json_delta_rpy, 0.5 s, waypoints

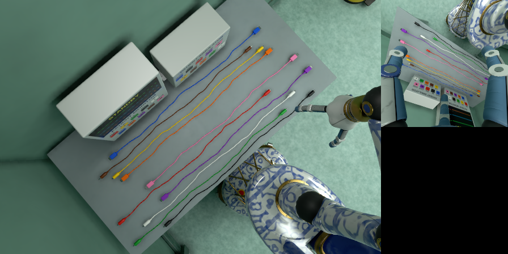R 291 -187 434, 0 0 -100, 0 100 0, 142, tips 0 -82 147, 71 41 147, -71 41 147. Base. Camera 494 163 1274, 6 -5 -100, -69 -73 0

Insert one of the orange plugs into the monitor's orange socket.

{"arm": {"position": {"x": 2.5, "y": 3.9, "z": -0.3}, "rotation": {"roll": -0.2, "pitch": 0.1, "yaw": 0.0}}, "base": {"forward": 37.9, "left": 53.6, "turn_left": -1.9}}
